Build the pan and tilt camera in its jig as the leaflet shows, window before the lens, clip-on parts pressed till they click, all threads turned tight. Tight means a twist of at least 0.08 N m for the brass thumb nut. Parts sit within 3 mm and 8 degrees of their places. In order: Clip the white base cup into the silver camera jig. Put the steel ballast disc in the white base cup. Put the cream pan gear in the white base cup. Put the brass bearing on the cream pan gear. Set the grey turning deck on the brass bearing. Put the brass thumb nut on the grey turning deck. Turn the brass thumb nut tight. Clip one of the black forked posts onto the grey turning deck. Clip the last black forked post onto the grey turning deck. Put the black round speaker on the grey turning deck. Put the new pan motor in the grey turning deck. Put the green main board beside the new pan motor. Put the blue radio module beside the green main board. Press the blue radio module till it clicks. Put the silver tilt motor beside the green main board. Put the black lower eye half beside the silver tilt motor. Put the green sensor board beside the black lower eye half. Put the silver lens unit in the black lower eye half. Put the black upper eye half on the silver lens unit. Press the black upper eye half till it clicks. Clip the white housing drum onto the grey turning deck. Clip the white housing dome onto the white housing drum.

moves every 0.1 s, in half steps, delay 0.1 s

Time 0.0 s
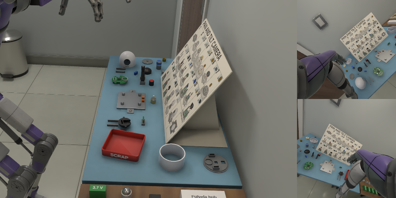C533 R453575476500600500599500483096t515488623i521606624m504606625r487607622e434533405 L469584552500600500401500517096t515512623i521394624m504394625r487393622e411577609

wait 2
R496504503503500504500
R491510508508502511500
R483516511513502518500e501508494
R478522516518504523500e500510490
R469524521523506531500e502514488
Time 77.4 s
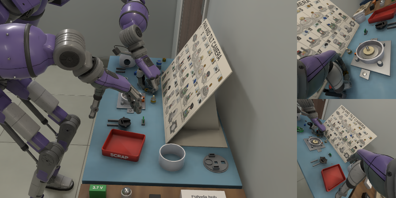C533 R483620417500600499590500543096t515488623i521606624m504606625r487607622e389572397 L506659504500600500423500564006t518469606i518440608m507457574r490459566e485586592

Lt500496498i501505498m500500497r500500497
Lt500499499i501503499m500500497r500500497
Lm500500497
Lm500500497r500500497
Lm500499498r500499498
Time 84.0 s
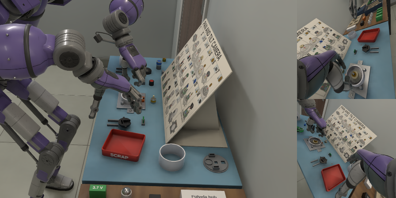C533 R483620417500600499590500543096t515488623i521606624m504606625r487607622e389573397 L493639489501600501428500570013t517473607i517433608m507457574r490460566e489576577

L513478596e477478600
L515482600e469476604
L513484598e461482604
L513484600e451488604
L513482598e445486598
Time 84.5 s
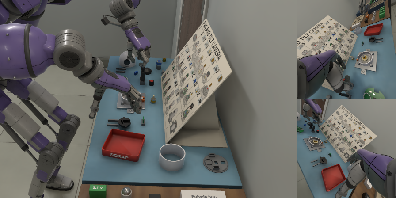C533 R483620417500600499590500543096t515488623i521606624m504606625r487607622e389572397 L496633513501600501428500570013t517473607i517433608m507457574r490460566e482571602

L513482598e437488596
L513482600500500502500e429494590
L515478600e423490586
L513484600
L513482600
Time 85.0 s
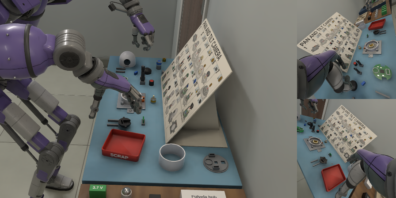C533 R483620417500600499590500543096t515488623i521606624m504606625r487607622e389573397 L500628542501600500428500570013t517473607i517433608m507457574r490460566e461569630

L513480598
L515482598
L515482598
L515482600
L513482602
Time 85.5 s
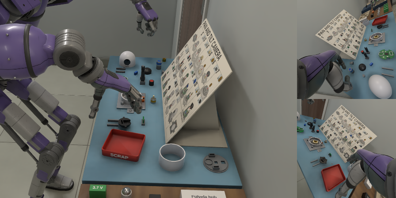C533 R483620417500600499590500543096t515488623i521606624m504606625r487607622e389573397 L503624565501600500428501570013t517473607i517433608m507457574r490460566e444571641

L513482600500502502500
L513484592
L511488578
L508490560
L506492544
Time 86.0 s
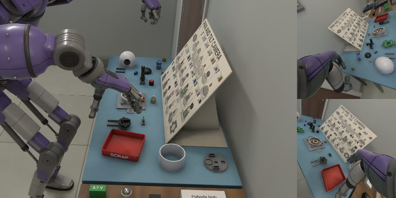C533 R483620417500600499590500543096t515488623i521606624m504606625r487607622e389573397 L506619588500600499429500570013t517473607i517433608m507457574r490460566e429574647

L504494526
L502498512
hold
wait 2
B501497500
B502493500
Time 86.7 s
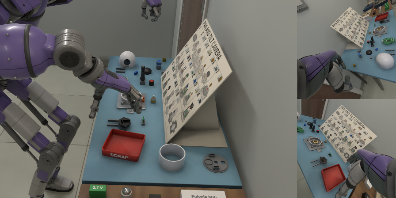C533 R483620417500600499590500543096t515488623i521606624m504606625r487607622e389573397 L506619593500600500429500570013t517473607i517433608m507457574r490460566e427575647

L502500498 B503488500
B504483500
B505478501
B506473501
B507469501
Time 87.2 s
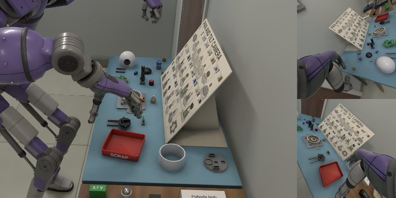C533 R484620410500600499590500543096t515488623i521606624m504606625r487607622e389573390 L507619586500600500429500570013t517473607i517433608m507457574r490460566e427575640

B508467500
B508464500
L500500500 B509463500
B509462501
B509461501
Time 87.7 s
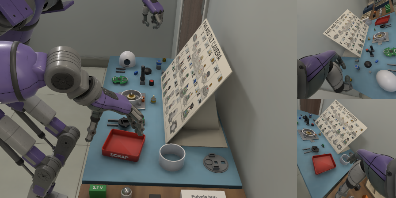C533 R485620392500600499590500543096t515488623i521606624m504606625r487607622e391573373 L508619568500600500429500570013t517473607i517433608m507457574r490460566e428575622

B509462501
B509462501
B509464501
B508466500
B507470500
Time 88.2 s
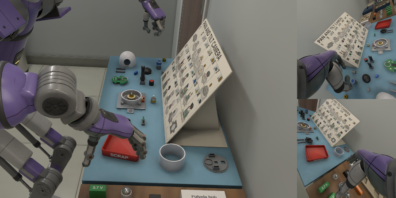C533 R487620372500600499590500543096t515488623i521606624m504606625r487607622e393573352 L509619548500600500428500570013t517473607i517433608m507457574r490460566e429575602

B506474500
B505478501
B504482500
B503488500
B502493500
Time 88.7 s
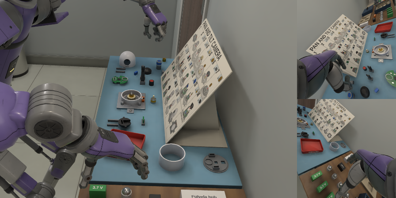C533 R488620358500600499590500543096t515488623i521606624m504606625r487607622e394573338 L510619534500600500428500570013t517473607i517433608m507457574r490460566e430575588

hold
hold
hold
hold
hold
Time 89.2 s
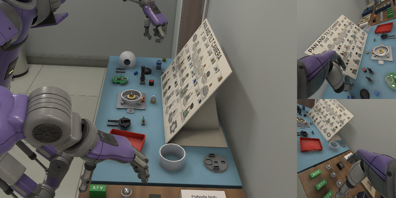C533 R488620358500600499590500543096t515488623i521606624m504606625r487607622e394573337 L510619534500600500428500570013t517473607i517433608m507457574r490460566e430575587

hold
Ri499500500m500487500r500495501
Ri496500500m500461491r500472499
Ri495500500m501444468r501440477
Ri496500500m502455454r502443452
Rm502479461r506469448
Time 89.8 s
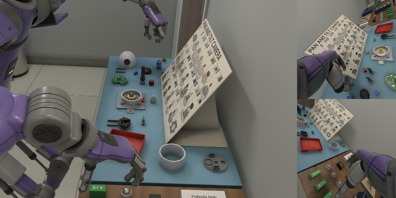C533 R488620357500600499590500543077t515488623i517605624m505555604r485556609e394573337 L510619533500600500428500570013t517473607i517433608m507457574r490460566e430575587

hold
Rr500499492
Rr500500498
R502502502500498500500t500504501i499491501
R510504508498494498500t500510501i499485501
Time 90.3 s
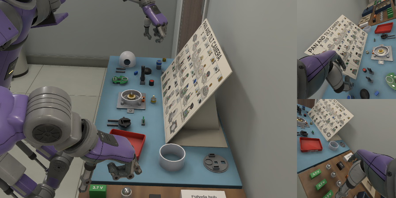C533 R488620357500600499590500543072t515488623i516605624m506544575r490540568e394573337 L510619533500600500428500570013t517473607i517433608m507457574r490460566e430575587

R522506516498490496500t500511501i500492501
R536512528496484494500t500508500i500495500
R547518539494476490500t500511501i501488501m500500499r500500499
R555520545492472488500t500502500i500499500m499500500
R561520549492468488500t500502500i500501500
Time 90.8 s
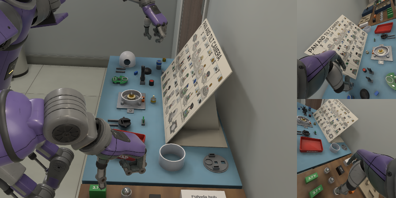C533 R495622363505600497584498554050t515502624i515589626m506544574r490540566e401583337 L510619533500600500428500570013t517473607i517433608m507457574r490460566e430575587

R563522553490466488500
R563524553490468486500m501500500
R563524551492468486500m501500500
R563524551492468486500
R563524551490466486500
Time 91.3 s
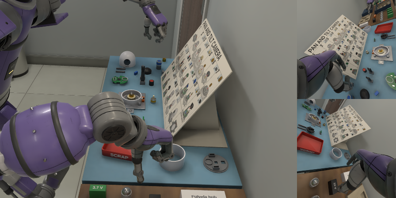C533 R513629377519598493562494578048t515504625i515590626m506544574r490540566e423600345 L510619533500600500428500570013t517473607i517433608m507457574r490460566e430575587

R565522553490466486500
R565522553492466486500
R563524551492468486500
R563524551492468486500
R563522549490468486500
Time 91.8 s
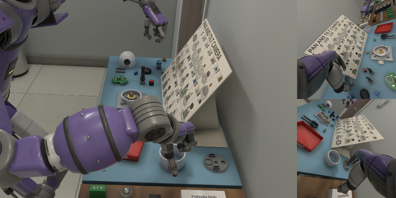C533 R529634389531595493538494592048t515504625i515590626m506544574r490540566e438605354 L510619533500600500428500570013t517473607i517433608m507457574r490460566e430575587

R565524551490468486500
R563524549492468488500
R563526549492468488500
R559526547494470486500
R553530541496474486500
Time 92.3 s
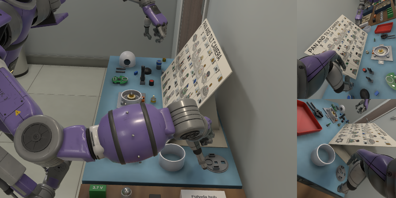C533 R546640402543590497510498600048t515504625i515590626m506544574r490540566e454606369 L510619533500600500428500570013t517473607i517433608m507457574r490460566e430575587

R540528529498480490500
R528526520498486494500
R516520510500492496500
R506520504
R500514500500500498500
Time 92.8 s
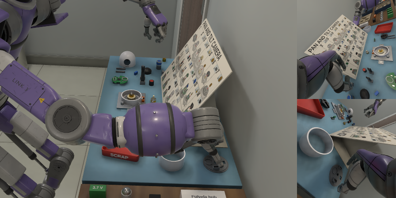C533 R555647410549587504492500600048t515504625i515590626m506544574r490540566e464604382 L510619533500600500428500570013t517473607i517433608m507457574r490460566e430575587

hold
hold
hold
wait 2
R500510498
R500522498
